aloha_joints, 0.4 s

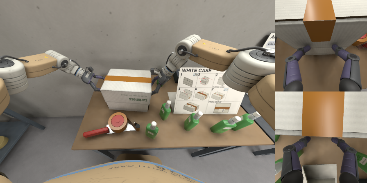R joints 94 5 -99 48 -67 26 139, 511 -56 130, 0 43 -90, 100 -1 0, 59, tips 0 -38 146, 0 38 146. L joints 90 33 -118 44 -39 67 127, 514 247 129, -1 -79 -62, -100 1 0, 60, tips 0 39 146, 0 -38 146. Torso joints 556. Base. Head 4 48. Camera 99 7 563, 66 5 -75, 7 -100 0
[1.568, 0.581, -2.051, 0.775, -0.681, 1.171, 2.217, 0.48, 0.000, 0.039, 0.146, 0.000, -0.038, 0.146, 1.637, 0.091, -1.722, 0.831, -1.162, 0.450, 2.421, 0.47, 0.000, -0.038, 0.146, 0.000, 0.038, 0.146, 0.556, 0.000, 0.000, 0.000, 0.070, 0.839]

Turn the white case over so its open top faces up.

[1.626, 0.633, -1.995, 0.862, -0.739, 1.162, 2.225, 0.48, 0.000, 0.039, 0.146, 0.000, -0.038, 0.146, 1.599, 0.257, -1.554, 1.001, -1.127, 0.450, 2.437, 0.48, 0.000, -0.039, 0.146, 0.000, 0.038, 0.147, 0.555, 0.000, 0.000, 0.000, 0.071, 0.839]
